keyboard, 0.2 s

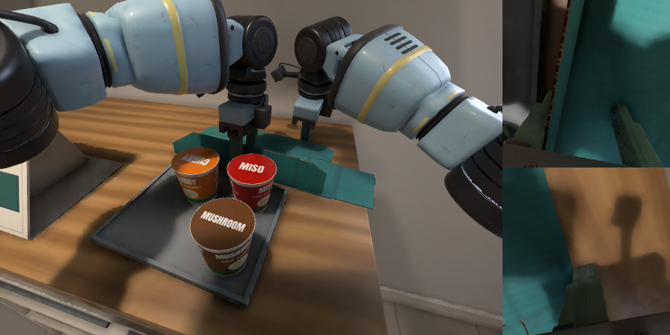R 132 266 471, 6 97 25, 42 -25 87, 0. L -15 264 370, -4 99 -9, 42 10 90, 55. Base. Head 3 38. Camera 1161, 0 61 79, 100 0 0

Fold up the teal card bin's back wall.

R> a1 r1 s1 L> a1 f3 s1
